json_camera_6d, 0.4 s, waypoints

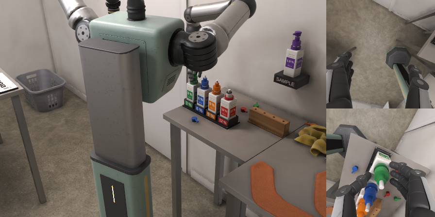R 152 -162 1729, 3 88 48, 38 -46 81, 44, tips 0 -31 145, 23 29 147, 0 31 147, -23 29 147. L -242 -351 1815, 3 88 48, 85 23 -47, 126, tips 0 76 145, 23 -74 147, 0 -74 147, -23 -74 147. Base. Camera 1720, -3 -87 -48
{"right": {"position": [0.152, -0.162, 1.729], "rotation": [-0.926, -0.155, 0.343, 0.375, -0.458, 0.806], "gripper": 0.044, "thumb": [0.000, -0.031, 0.145], "index": [0.023, 0.029, 0.147], "middle": [0.000, 0.031, 0.147], "ring": [-0.023, 0.029, 0.147]}, "left": {"position": [-0.242, -0.351, 1.815], "rotation": [0.525, -0.425, 0.738, 0.850, 0.229, -0.474], "gripper": 0.126, "thumb": [0.000, 0.076, 0.145], "index": [0.023, -0.074, 0.147], "middle": [0.000, -0.074, 0.147], "ring": [-0.023, -0.074, 0.147]}, "base": [0.000, 0.000, 0.000]}

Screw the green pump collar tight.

{"right": {"position": [0.152, -0.161, 1.729], "rotation": [-0.990, 0.088, -0.107, -0.136, -0.475, 0.870], "gripper": 0.044, "thumb": [0.000, -0.032, 0.145], "index": [0.023, 0.029, 0.147], "middle": [0.000, 0.030, 0.146], "ring": [-0.023, 0.029, 0.147]}, "left": {"position": [-0.242, -0.351, 1.815], "rotation": [0.525, -0.425, 0.737, 0.850, 0.230, -0.473], "gripper": 0.126, "thumb": [0.000, 0.076, 0.145], "index": [0.023, -0.074, 0.147], "middle": [0.000, -0.074, 0.147], "ring": [-0.023, -0.074, 0.147]}, "base": [0.000, 0.000, 0.000]}
